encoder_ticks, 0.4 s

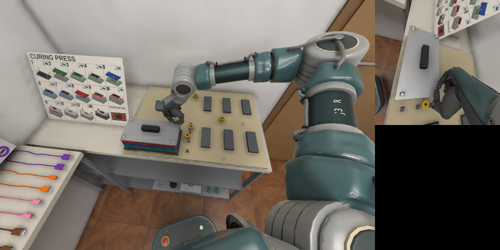R joints 101 44 -111 111 82 -59 33, 484 -87 97, -26 -19 -95, 76 56 -32, 4, tips 17 33 106, 19 59 108, 7 45 65, -10 42 58, -21 41 53. Torso joints 612. Base. Head -17 53. Camera 124 -25 574, 57 -17 -80, -29 -96 0
3192,2552,780,3312,2980,1379,2424,4,17,33,106,19,59,108,7,45,65,-10,42,58,-21,41,53,612,0,0,2048,1853,2655

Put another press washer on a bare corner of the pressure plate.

3181,2600,781,3362,2903,1429,2460,0,17,37,104,19,54,106,7,45,65,-10,42,58,-21,41,52,612,0,0,2048,1854,2655
